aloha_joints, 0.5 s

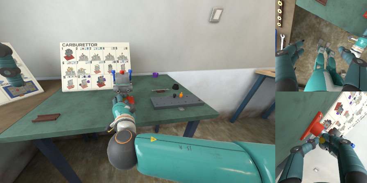R joints 40 15 -64 87 -49 -70 50, 546 -6 51, 99 -1 -14, 11 66 74, 5, tips 0 -12 145, 12 11 147, -12 9 145. L joints 85 79 -66 125 -81 87 -5, 370 239 221, 0 -1 -100, 35 -94 1, 95, tips 0 56 146, 12 -55 147, -12 -56 147. Torso joints 480. Base. Head -9 29. Camera 198 -14 282, 87 -13 -48, -15 -99 0
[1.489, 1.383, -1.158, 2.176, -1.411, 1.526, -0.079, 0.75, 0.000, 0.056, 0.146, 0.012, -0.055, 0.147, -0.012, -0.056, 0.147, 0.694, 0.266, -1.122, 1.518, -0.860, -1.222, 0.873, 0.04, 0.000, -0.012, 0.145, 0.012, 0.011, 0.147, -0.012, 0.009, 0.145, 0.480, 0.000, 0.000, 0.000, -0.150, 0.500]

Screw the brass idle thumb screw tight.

[1.489, 1.385, -1.157, 2.178, -1.411, 1.526, -0.079, 0.75, 0.000, 0.056, 0.146, 0.012, -0.055, 0.147, -0.012, -0.056, 0.147, 0.530, 0.149, -0.913, 1.508, -1.011, -1.046, 1.801, 0.00, 0.000, 0.004, 0.137, 0.012, -0.003, 0.141, -0.012, 0.000, 0.142, 0.480, 0.000, 0.000, 0.000, -0.147, 0.499]
